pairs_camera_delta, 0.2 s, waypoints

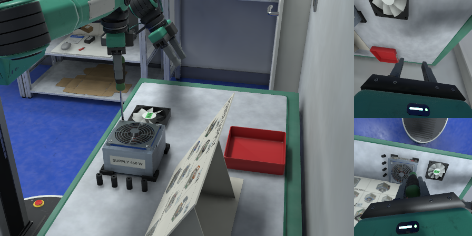R -160 -127 1242, 1 86 52, -11 -51 85, 29. L 8 -193 1472, 55 79 27, 30 -49 82, 50. Base. Camera 795, 0 -86 -52

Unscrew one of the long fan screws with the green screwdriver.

R: position x=+0 y=+3 z=+1 rotation rx=+0.0 ry=-0.2 rz=-0.2 grip=-29 | L: position x=+0 y=+0 z=+0 rotation rx=+0.1 ry=+0.6 rz=+0.3 | base forward=+0 left=+0 turn_left=+0.0
